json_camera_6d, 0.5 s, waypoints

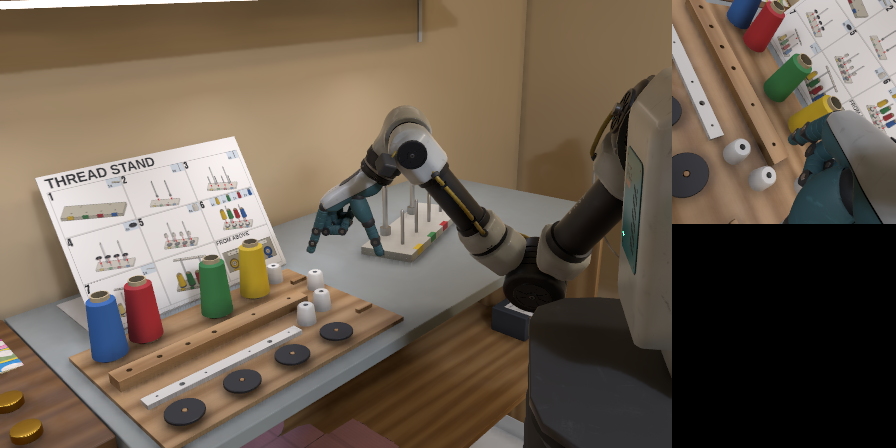R 14 41 1023, 4 94 34, -98 -3 21, 72, tips 15 -13 123, 15 105 124, 6 43 74, -10 40 66, -21 39 60. Base. Camera 523, -5 -94 -34
{"arm": {"position": [0.014, 0.041, 1.023], "rotation": [-0.213, 0.345, -0.914, -0.976, -0.032, 0.215], "gripper": 0.072, "thumb": [0.015, -0.013, 0.123], "index": [0.015, 0.105, 0.124], "middle": [0.006, 0.043, 0.074], "ring": [-0.010, 0.040, 0.066], "little": [-0.021, 0.039, 0.060]}, "base": [0.000, 0.000, 0.000]}

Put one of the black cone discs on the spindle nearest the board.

{"arm": {"position": [0.010, 0.046, 1.011], "rotation": [-0.111, 0.338, -0.935, -0.993, 0.003, 0.119], "gripper": 0.072, "thumb": [0.016, -0.012, 0.124], "index": [0.016, 0.105, 0.124], "middle": [0.006, 0.043, 0.074], "ring": [-0.010, 0.040, 0.066], "little": [-0.021, 0.039, 0.059]}, "base": [0.000, 0.000, 0.000]}
